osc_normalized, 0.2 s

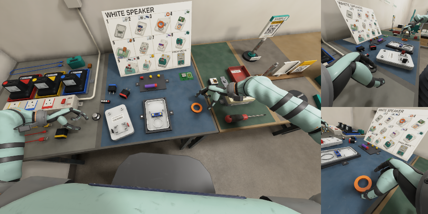R 436 -169 44, -35 45 -82, 79 61 0, 47, tips 12 -1 105, 13 80 105, 5 37 62. L 291 361 49, -26 -68 -69, -93 36 0, 22, tips 13 -15 104, 13 -64 105, 6 -36 62. Base. Head 4 54. Camera 132 5 539, 47 4 -88, 7 -100 -1

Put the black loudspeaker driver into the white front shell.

[0.003, 0.002, -0.002, 0.000, 0.000, 0.000, -0.15, 0.000, 0.000, 0.000, 0.000, 0.000, 0.000, 0.000, 0.000, 0.000, 0.205, 0.008, 0.010, -0.002, 0.004, -0.017, 0.45, 0.000, 0.000, 0.000, 0.000, 0.000, 0.000, 0.000, 0.000, 0.000, 0.000, 0.000, 0.000, 0.000, 0.000]
